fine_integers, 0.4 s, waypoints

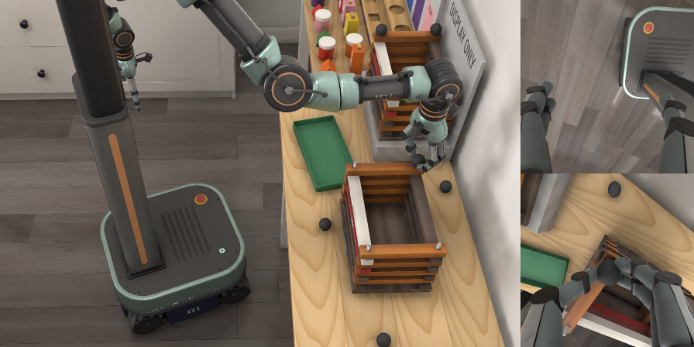R 524 -497 983, 0 -1 -100, 26 -97 1, 18, tips 0 -18 144, 12 17 145, -12 18 146. L 0 300 677, 0 0 -100, 0 -100 0, 126, tips 0 75 145, 12 -74 147, -12 -74 147. Base. Camera -159 -1225 2044, 24 59 -77, 93 -36 1
52433,-49656,98274,31068,4049,24,1826,0,-1802,14417,1151,1656,14531,-1151,1812,14564,40,30033,67724,-31402,2,33,12610,0,7514,14544,1152,-7409,14653,-1151,-7409,14653,0,0,0

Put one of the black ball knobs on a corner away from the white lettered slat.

52613,-49702,98201,29508,-10708,22,360,0,787,13144,1152,-484,13573,-1151,-456,13640,25,30022,67728,-31403,2,9,12610,0,7515,14544,1151,-7410,14652,-1152,-7410,14652,2,10,-1
